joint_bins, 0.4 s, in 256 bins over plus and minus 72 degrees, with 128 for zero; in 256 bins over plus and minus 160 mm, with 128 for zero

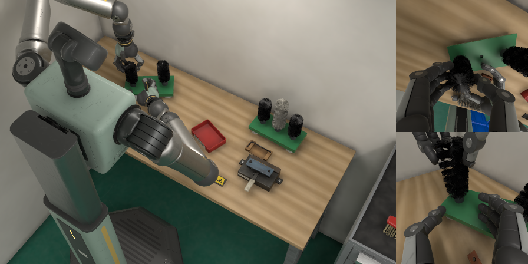R joints 22 21 -66 99 -8 -20 120, 475 179 68, 44 81 -38, 88 -48 1, 63, tips 0 -41 145, 23 40 146, 0 40 147, -23 40 147. L joints 110 40 -126 110 -64 6 -94, 497 231 151, 1 1 -100, 32 -95 -1, 46, tips 0 30 145, 23 -25 146, 0 -33 147, -23 -25 146. Torso joints 785. Base. Camera -534 -845 1696, 47 34 -81, 55 -83 -3

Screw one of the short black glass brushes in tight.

128 128 128 128 128 128 128 129 128 128 128 128 128 128 128 128 128 128 128 128 128 129 128 128 129 128 60 62 128 128 128 128 128 128 128 128 128 128 128 128 128 128 128 128
